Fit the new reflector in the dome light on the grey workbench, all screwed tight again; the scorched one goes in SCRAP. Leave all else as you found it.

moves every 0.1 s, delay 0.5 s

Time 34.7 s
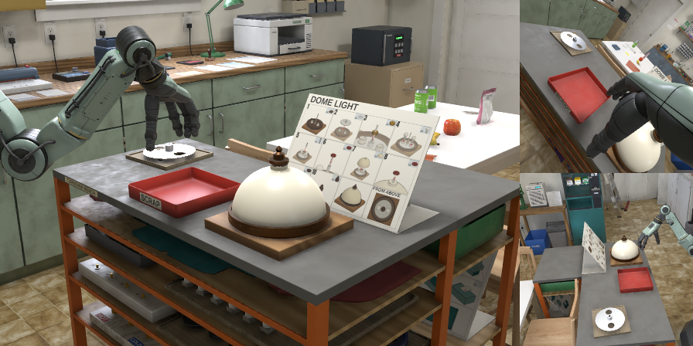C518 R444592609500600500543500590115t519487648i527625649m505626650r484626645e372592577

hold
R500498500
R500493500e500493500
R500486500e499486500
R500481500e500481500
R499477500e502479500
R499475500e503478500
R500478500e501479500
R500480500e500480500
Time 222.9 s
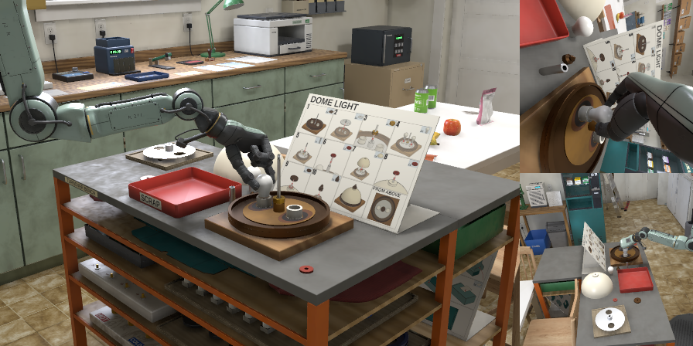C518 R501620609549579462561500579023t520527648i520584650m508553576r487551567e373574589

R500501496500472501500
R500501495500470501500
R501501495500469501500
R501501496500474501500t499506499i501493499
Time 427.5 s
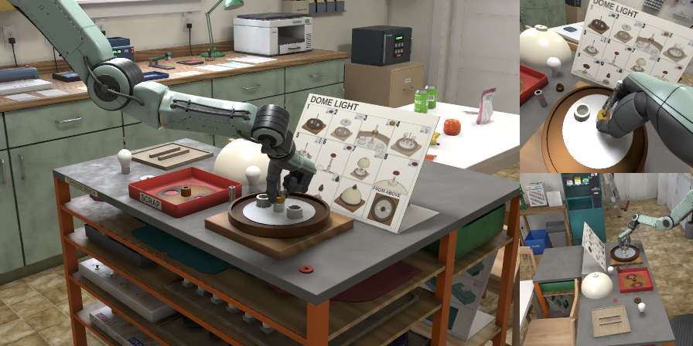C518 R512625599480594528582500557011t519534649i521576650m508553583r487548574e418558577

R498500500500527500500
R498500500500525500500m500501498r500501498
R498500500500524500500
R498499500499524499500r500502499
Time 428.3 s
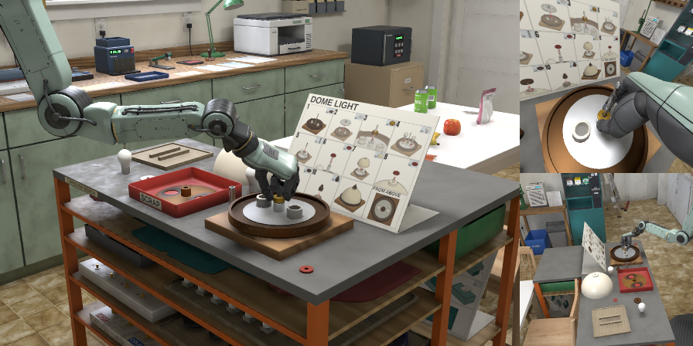C518 R511625598507594534598500479011t519534649i521576650m508553576r487550568e390571586

R498500501500525500500
R498500501500526500500
R499500502500527500500
R499500502500529501500
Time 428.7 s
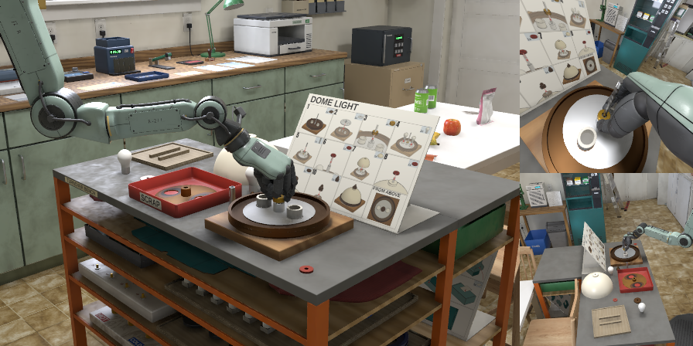C518 R511625598519594529584500446012t519534649i521576650m508554576r487552567e386572589

R499500502500530501500
R499500502500530501500
R499500502500529501500t504515496
R500500502500529501500
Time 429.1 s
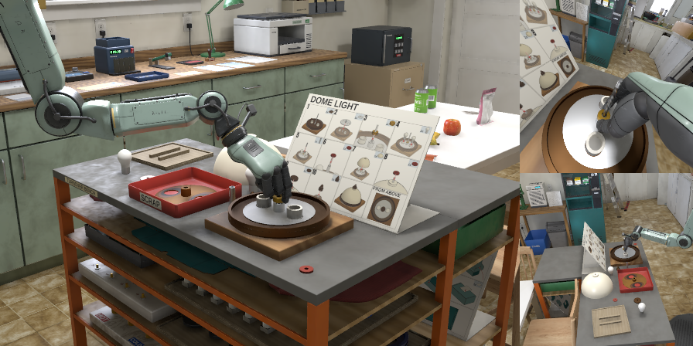C518 R511625599529594520557500418011t519534649i521576650m508554576r487552567e390571593

R500500503500530501500
R500500503500530501500
R501500502500526501500
R501500502501522502500
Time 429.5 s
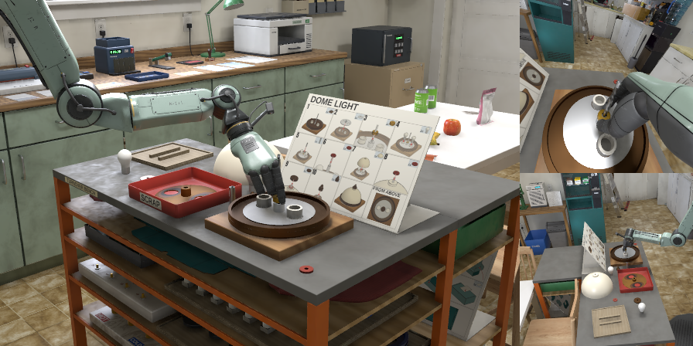C518 R510625599535594505515500401011t519534649i521576650m508554576r487552567e402566600

R500499501501520501500t502511497i501490497
R500499501501513501500t501504499i501496499
R500499500501506501500t500499500i500501500
R500499500
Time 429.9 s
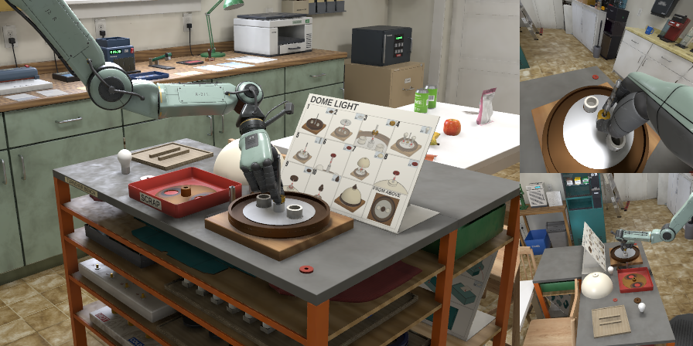C518 R510626599534593487466499406011t520535649i521576650m508554576r487552567e419555608

Rt501499500
Rt501499500i500501500
Rt501497500i500503500
Rt500494500i499507500m500499503r500498504
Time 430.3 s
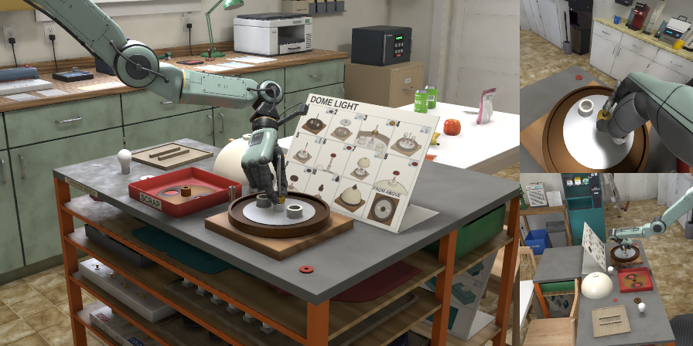C518 R510625599530594481447500415013t519534649i521577650m508554576r487552567e429547611

Rm500498508r500497507
Rt499497500m500499510r500497509
R500500500500498500500m500499508r500499507
R499501499500491500500m500501506r500500505
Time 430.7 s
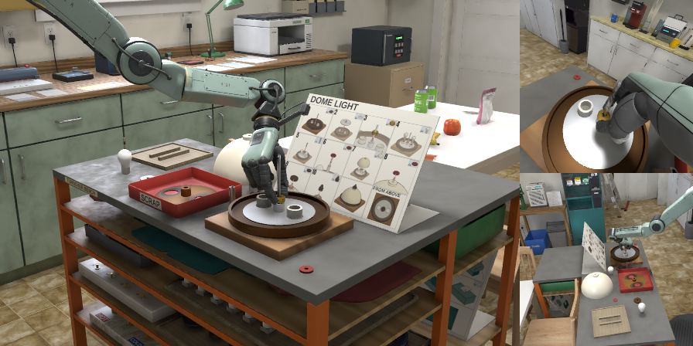C518 R510625599529594482447500415016t520532649i521579650m508554576r487552567e429546611

R499501499500484500500m500500503r500500503
R499500499500480500500m500501502r500500502
R498499498500476500500m500500501
R499500497500472500500r500500501
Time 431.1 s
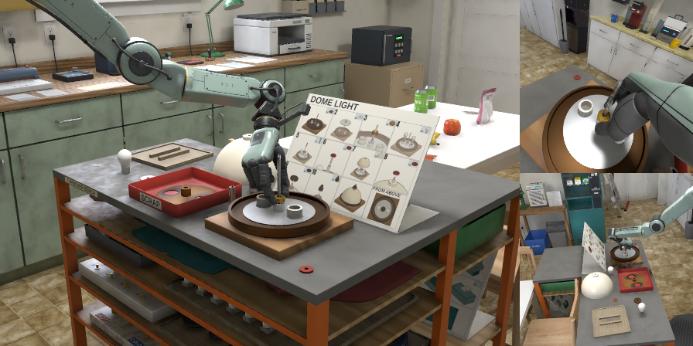C518 R510625599529594482448500415023t520527649i520585650m508552584r487549575e429547611

R500500497500470499500
R500500497500470499500
R500501497500470499500
R501500497500470499500
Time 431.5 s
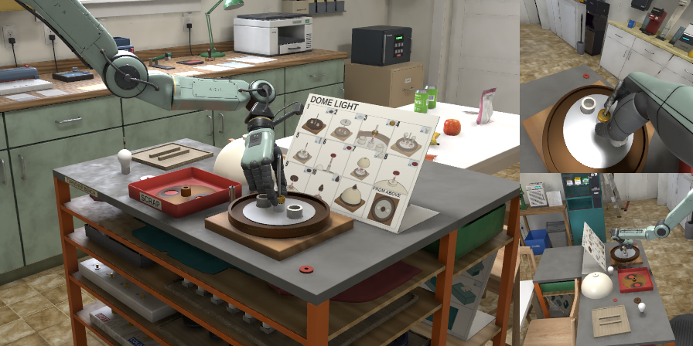C518 R510625599533594492476500403023t519527649i520585650m508552589r487549579e415558606

R501500498500470499500
R501500498501470499500
R501500498501472499500
R502500498500474499500
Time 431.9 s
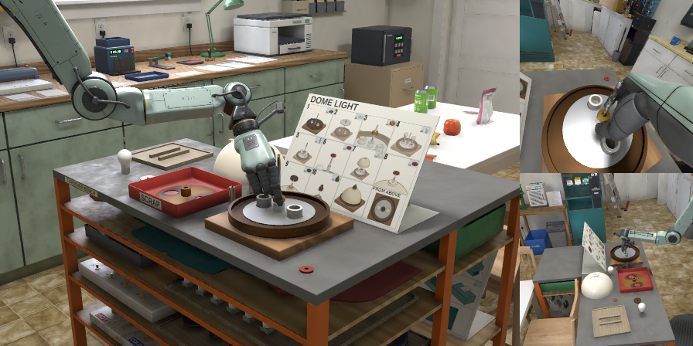C518 R510625599532594507522500402023t519527649i520585650m508552589r487549580e399567598

R502500499500475499500
R502501499501476499500
R502500498501477500500
R502500498501477500500
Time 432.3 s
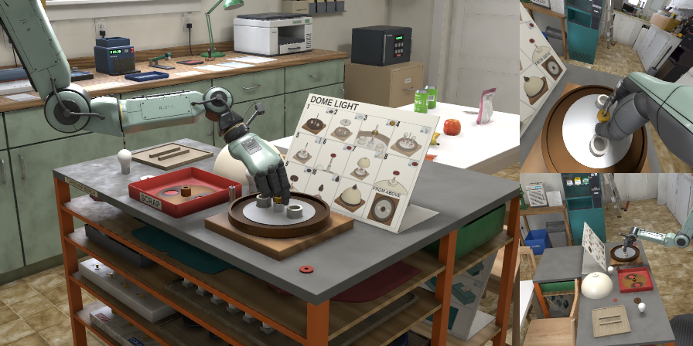C518 R510625599526594521563500422023t519527649i520585650m508552589r487549580e389571592

R502500499501477500500
R502500500501477500500
R502500500501476500500
R502500500500475500500
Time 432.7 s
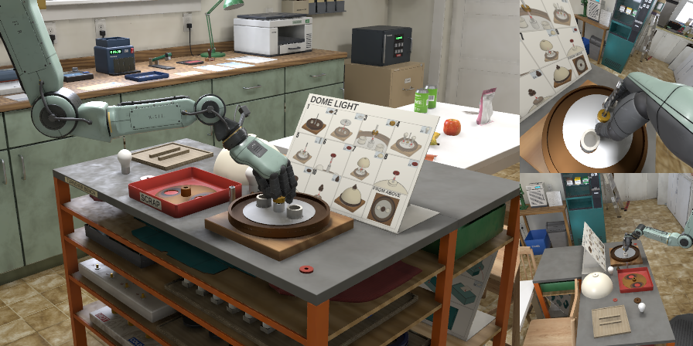C518 R511625598516594529587500451023t519527649i520585650m508552589r487549580e387572589

R503500500500474500500
R503500500501472500500
R502500500501471500500
R502499500500471501500
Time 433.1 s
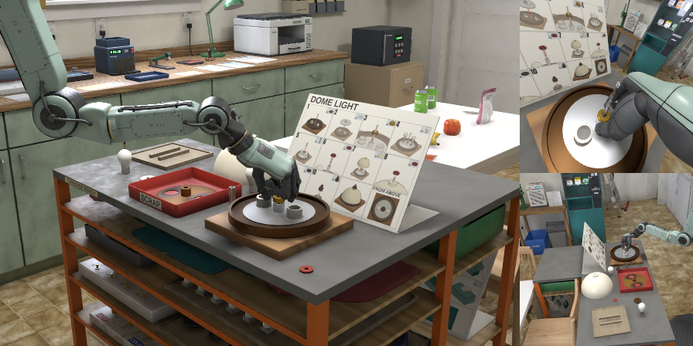C518 R511626599506594533598500481023t519527649i520585650m508552589r487549580e392570585

R502499501500470501500
R502500502501470501500t500502500i500497500
R502500501501474501500t500506500i500494500
R502499501500478501500t500509500i501491500
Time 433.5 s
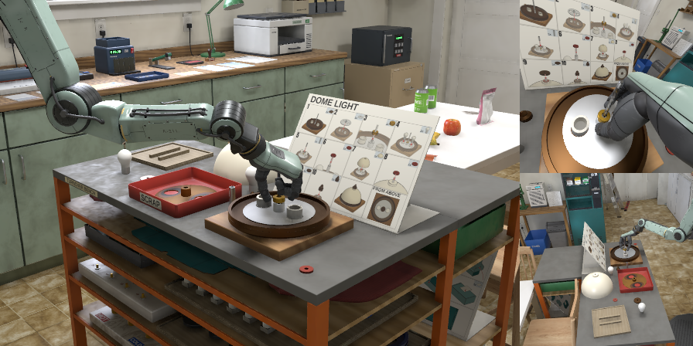C518 R511626599491594532596499528023t519527649i520585650m508552589r487549580e404566581

R501499501500482500500t500510500i501494500
R500499501500489500500t500500499i501494500
Rt500503499i500497499
Rt500508497i501491497m500500498r500500497
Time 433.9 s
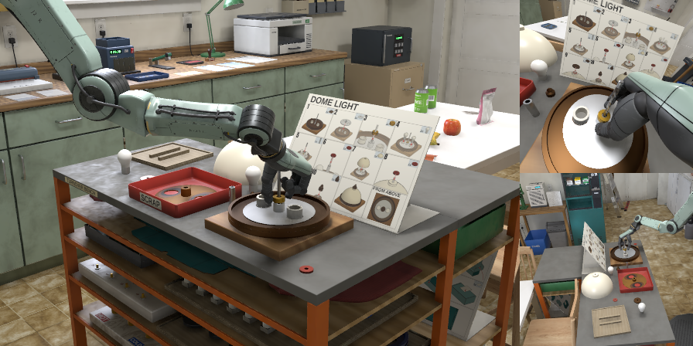C518 R512626599478594526575500566020t519529649i520583650m508552589r487549580e423555576

R500500500500503500500t501515497i502487496m500500496r500500496
R499500499500510500500t501515496
R499499498500517500500m500500496r500500497
R499499499500521500500m500500496r500500497
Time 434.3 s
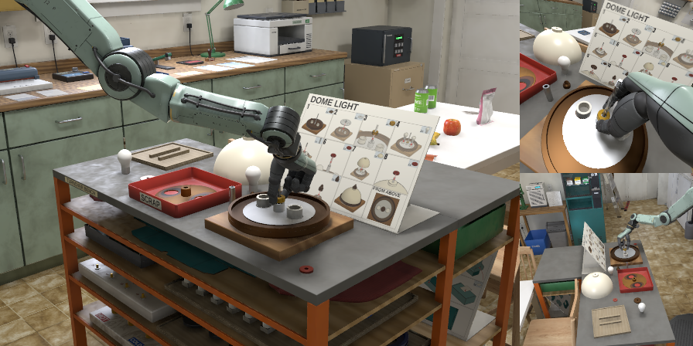C518 R512625599473594521562500578014t520532649i521577651m508552589r487549580e432547575

R499500499500526500500t502513497i501487496m500500496r500500497
R498500499500529500500m500500496r500500497
R498499499500529500500m500500496r500501497
R498500499500529500500
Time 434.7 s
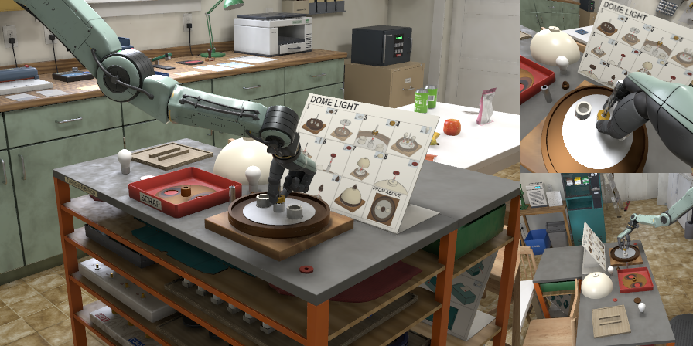C518 R512626599476594525573500569011t519534648i521576650m508552585r487549576e424553576

R498500499500529499500m500500497r500501497
R497499500500528499500
R497500500500527500500m500501498r500501497
R498500500499525500500
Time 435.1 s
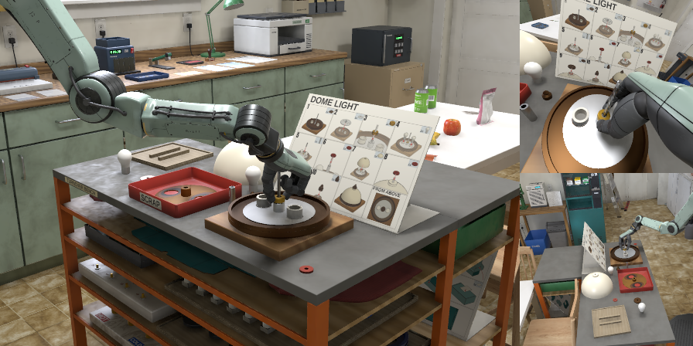C518 R512625599488594532594501533011t519534648i521576650m509552580r487549572e407564580

R498500501499524500500
R498500501500523500500
R498500501500523500500
R498500501500523500500
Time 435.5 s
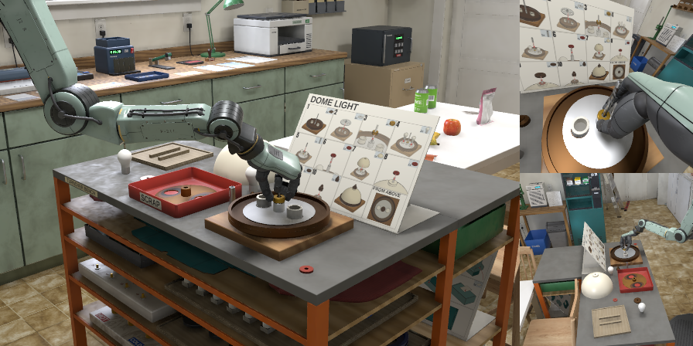C518 R511626598502594535600500495011t519534648i521576650m509553577r487550569e393570585

R498500501500524500500
R498500501500524500500
R499500501500525500500
R499500502500527501500
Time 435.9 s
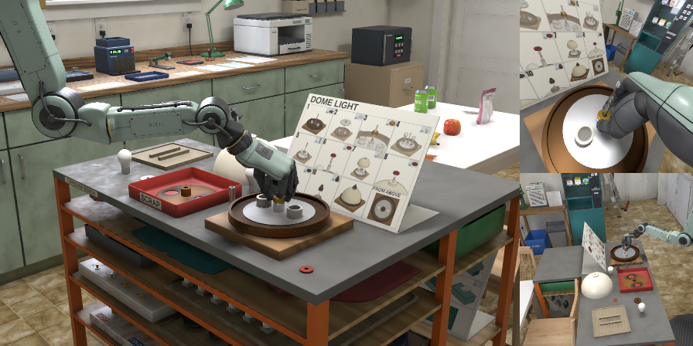C518 R511626598514594531591500459012t519534648i521576650m509553576r487551567e387572588

R498500502499528501500
R499500502499529501500
R499500502500530501500
R499500502500530501500
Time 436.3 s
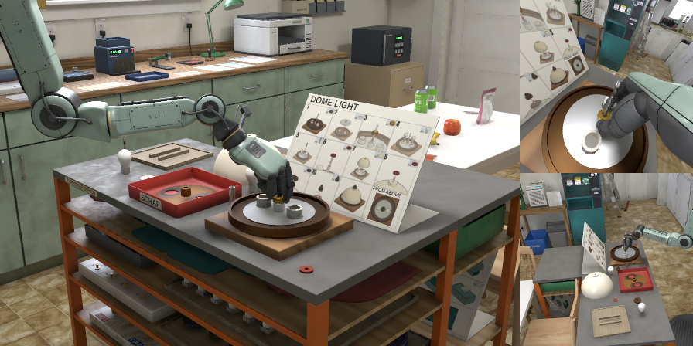C518 R511626598525594524570500429012t519534648i521576650m509553576r487551567e387571591

R499500503500530501500
R500500503500530501500
R500500502500530501500
R500500502500528501500
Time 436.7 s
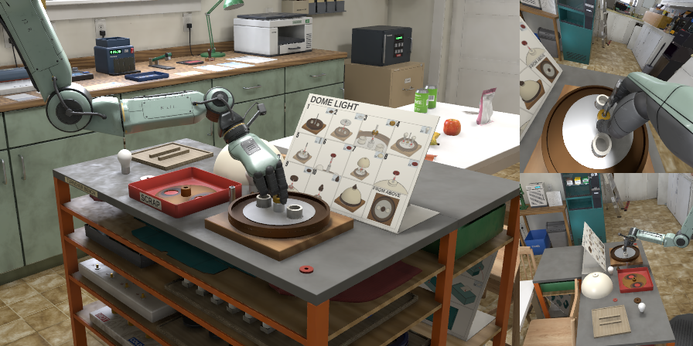C518 R511626599533594511533500406012t519534648i521576650m509553576r487551567e397568597

R500500502501524501500
R501500502501522502500
R500500501501517502500t502507498i501493498r500501500
R500499501501510501500t500501500i500499500r500501500
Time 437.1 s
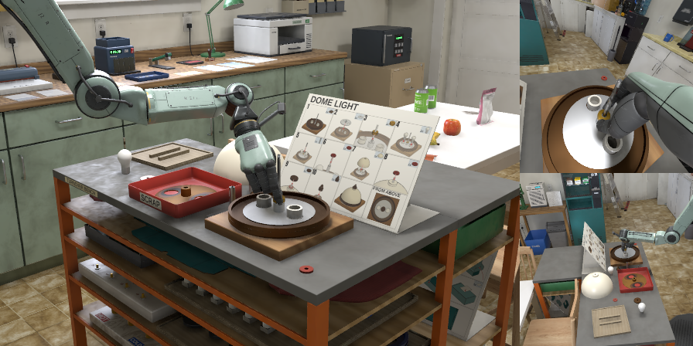C518 R510626599535594495487500401012t519534648i521576650m509553576r487551567e412560605

Rt500499500i500501500r500499500
Rr500499500
Rt500499500i500500499
Rt501499500i500501500
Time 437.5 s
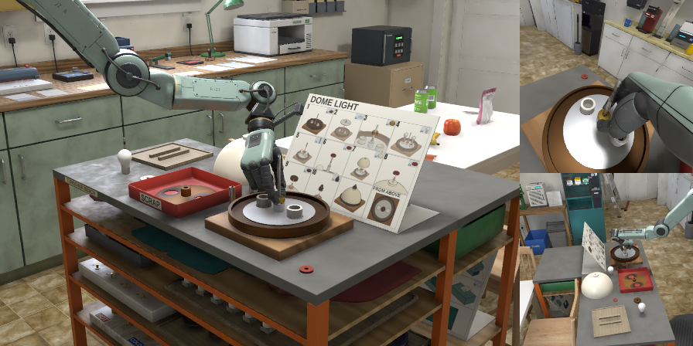C518 R510626599531594483453500412012t519534648i521576650m509553576r487551567e427548611

Rt500495500i499504500
Rt501494500i499507500m500499506r500499505
Rt500496500i499505500m500500507r500498507
Rm499500507r500497508
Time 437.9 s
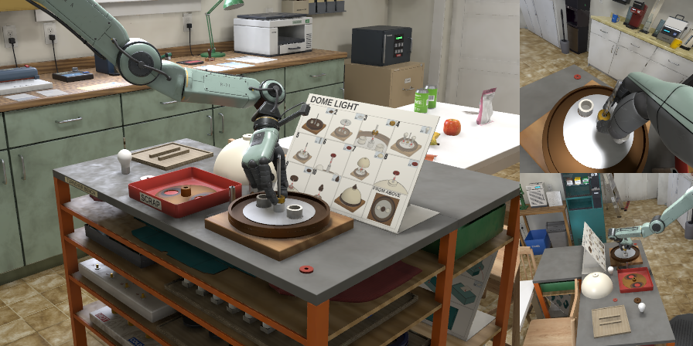C518 R510625599529594482448500415015t518532649i521578650m509553576r487550567e429547611

R499501499500496500500m499500507r500499507
R499501499500488500500m499499506r500500505
R499500498500483500500m500499504
R499499498500479500500m500500503r500501502
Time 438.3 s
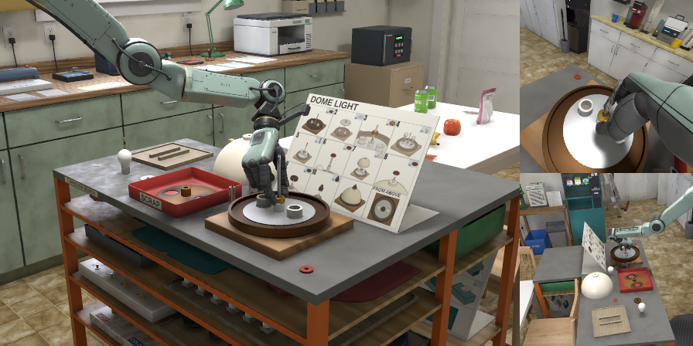C518 R510626599529594482448500415022t519527649i520584650m509553581r487549571e429547611

R499500498500474500500r500500501
R499501497500471499500
R500500497499470499500
R500500498500470499500
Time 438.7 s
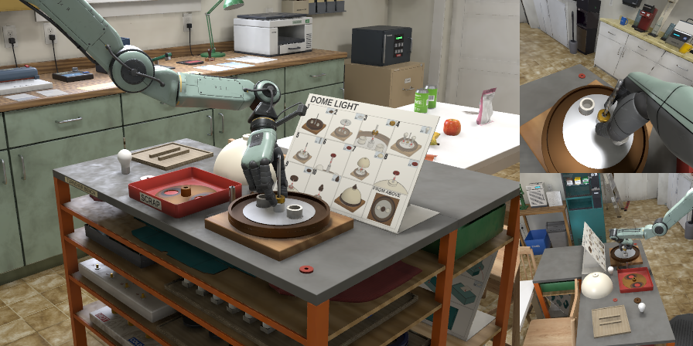C518 R510626599532594489466500406022t519527649i520585650m508552588r487548579e422553609

R501500497500470499500
R501500497500470499500
R501500498500470499500
R501500498501471499500
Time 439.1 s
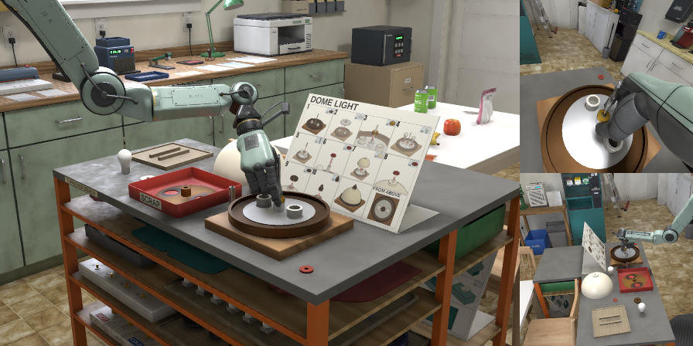C518 R510626599533594501504500400022t519527649i520585650m508552589r487548580e405564602

R501500498501473499500
R502500498500474499500
R502500499500476499500
R502500499501477500500
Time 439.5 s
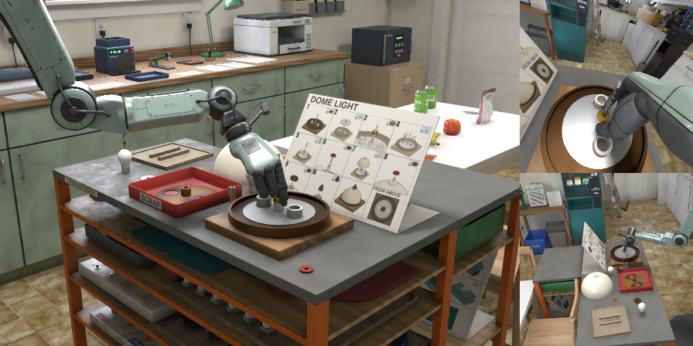C518 R510626599528594518553500415022t519527649i520585650m508552589r487548580e392570594

R502500499501477500500
R503500499501477500500
R502500499501477500500
R502500499501477500500
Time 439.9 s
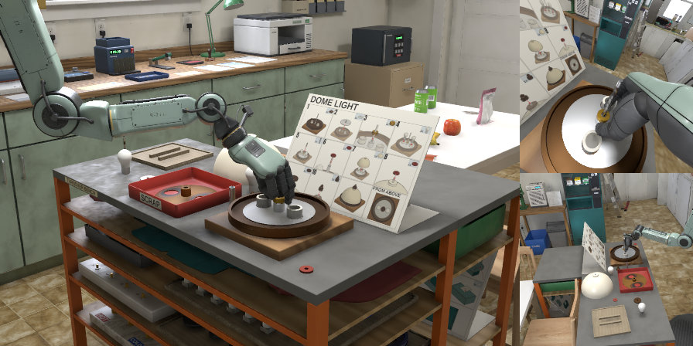C518 R511626598519594527582500442022t519527649i520585650m508552589r487548580e387572590

R502501499501477500500
R503500500501476500500
R503500500500473500500
R503499500500472500500
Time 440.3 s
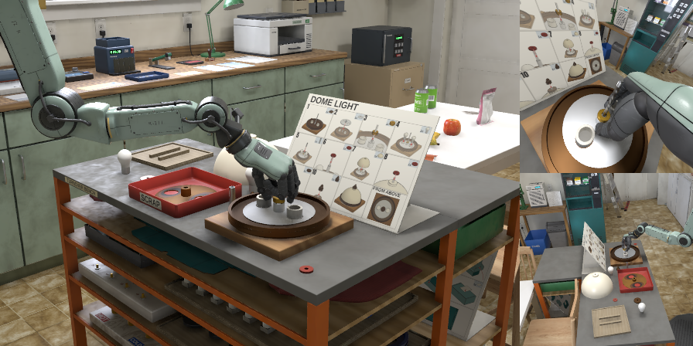C518 R511626598510594532596500471022t519527649i520585650m508552589r487548580e389571587

R502499500501471501500
R502500501501470501500
R503500501500470501500
R502499501500472501500t500503500i500497500
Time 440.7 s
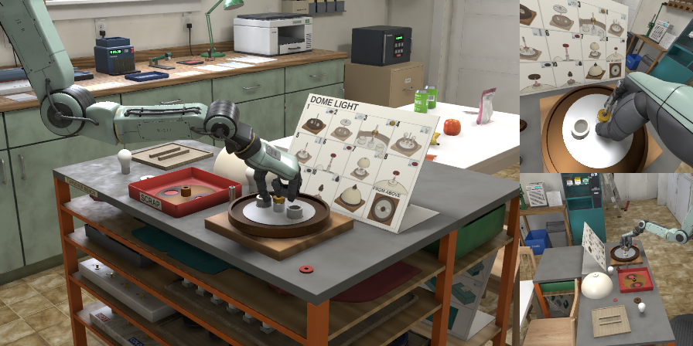C518 R511626598496594533599500514022t519527649i520585650m508552589r487548580e398568583

R501499501500475501500t501506500i501494500
R501500501500478501500t500509500i501490500
R501499502500484500500t500501500i500498500
R500498501500492500500t500505499i500495499m500500499r500500499
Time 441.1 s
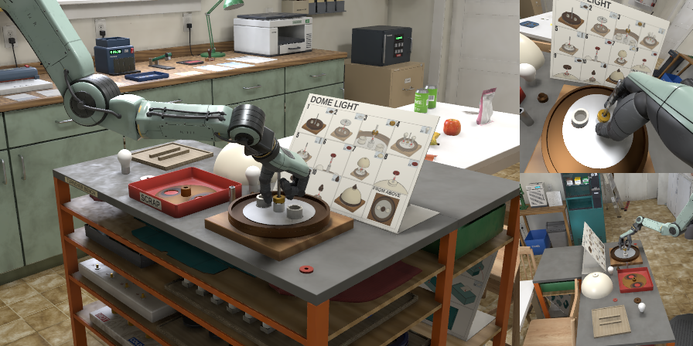C518 R512626599481594528582500557022t519527649i520585650m508552589r487548580e415560578

R500499500t500510497i501492497m500500496r500500497
Rt501514496i502487496r500500496
R500500500500505500500t501513497m500500496
R500500499500513500500t501513497m500500496r500500496
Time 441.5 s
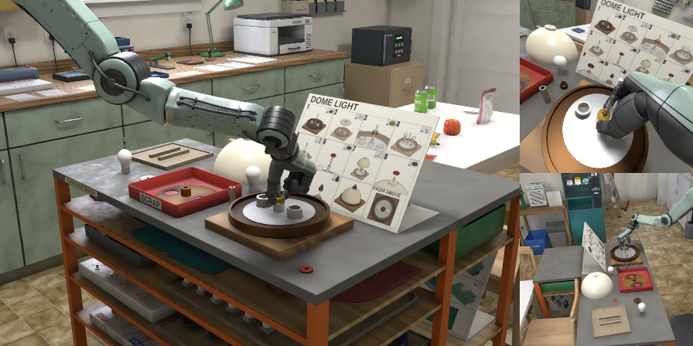C518 R512626599474594521563500578015t520532649i520579650m508552589r487548580e430548575

R499499499500518500500m500500496
R498499499500522500500m500500496r500500497
R498500499500527500500m500500496r500501497
R498500499500529499500
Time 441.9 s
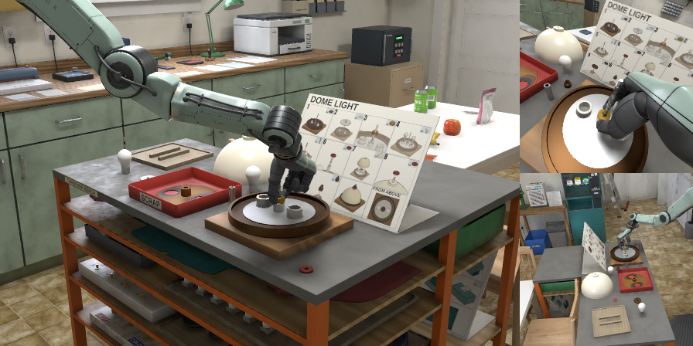C518 R512626599474594522567500575012t520534648i521576649m508552585r487548576e430548575

R498499499500529499500t503513497m500500496r500501497
R498500499500529500500
R498500499500529500500m500501498r500501497
R498500500500528499500
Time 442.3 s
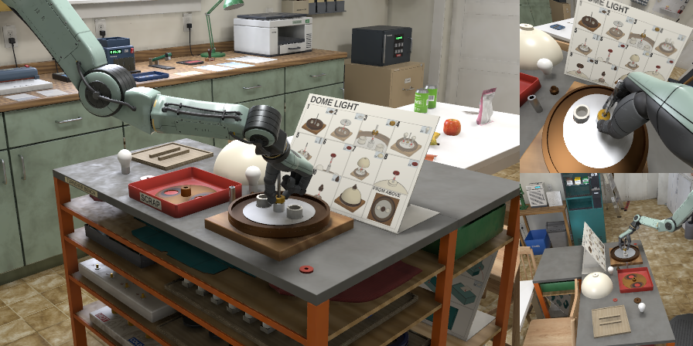C518 R512626599484594530589501545011t518534648i521577649m508552580r487549572e414560578

R498500500500526499500
R498500500500525500500t503513497m500501499r500502499
R499500500500524500500
R498500501500523500500
